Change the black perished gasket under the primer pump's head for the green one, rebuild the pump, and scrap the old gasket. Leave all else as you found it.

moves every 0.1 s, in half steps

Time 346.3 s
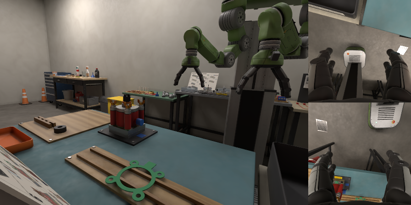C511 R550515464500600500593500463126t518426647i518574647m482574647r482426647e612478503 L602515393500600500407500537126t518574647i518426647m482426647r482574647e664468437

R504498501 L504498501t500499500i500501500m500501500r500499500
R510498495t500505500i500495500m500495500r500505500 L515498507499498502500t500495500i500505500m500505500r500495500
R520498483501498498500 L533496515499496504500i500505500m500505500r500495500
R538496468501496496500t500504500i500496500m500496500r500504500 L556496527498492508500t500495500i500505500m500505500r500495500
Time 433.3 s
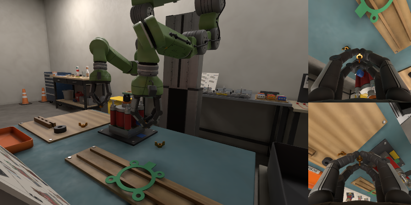C511 R440540424504599487598499520000t518493646i518507646m482507646r482493646e477496497 L497541366498599515402500481000t519507646i518493646m482492646r482507646e542469420

R459576510 L521580475
R470558507 L516560482
R483544507 L509542490
R490534505 L506532496
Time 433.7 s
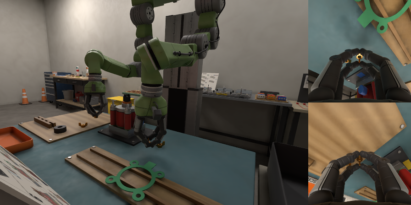C511 R434552426503599487598499520000t519493646i518507646m482507646r482493646e476498497 L499553362497599514402500481000t519507646i518493646m482492646r482507646e542474417

R494530504t500513493i500481490m500480489r500520489 L505530497
R497528501t500510495i500484493m500483492r500517492 L504530499
R502526501 L500526500
R502516501 L499516502
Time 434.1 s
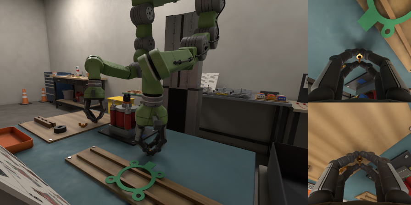C511 R434558426503599486598500520000t519493646i518508646m482507647r482492646e476499497 L500560362497599514402500481000t519507646i518493646m482492646r482507646e542476416

Ri500484492m500483491
L501498503
hold
R501500503t500508496i500488494m500487494r500513494 Lt500488494i500518491m500517491r500483491
Rt500503499i500496498m500495498r500505498 Lt500496498i500506497m500506497r500494497
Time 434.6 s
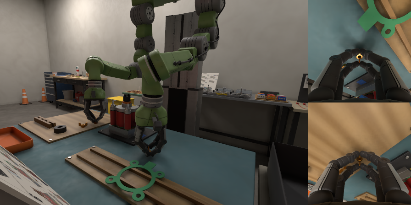C511 R434558426503599486598500520000t519493646i518507646m482507647r482492646e476499498 L500560362497599514402500481000t519507646i518493646m482492646r482507646e542476416

Rt500499500i500501500m500501500r500499500 Lt500501500i500499500m500499500r500501500
Rt500499500i500501500m500501500r500499500 Lt500501500i500499500m500499500r500501500
Rt500498500i500501500m500502500r500498500 Lt500502500i500499500m500499500r500501500
Rt500498500i500502500m500502500r500498500 Lt500502500i500498500m500498500r500502500
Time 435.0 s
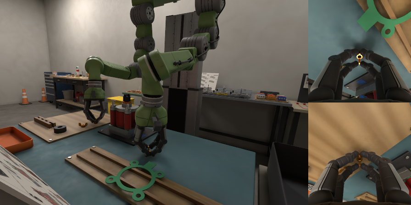C511 R434558426503599486598500520003t519491646i518510647m482509647r482490647e476499498 L500560362497599514402500481003t519509646i518490647m482490646r482509646e542476416

Rt500495500i500505500m500505500r500496500 Lt500504500i500495500m500496500r500504500
Rt500496500i500504500 Lt500504500m500496500r500504500
Li500497500
Lr500502500
R501496503
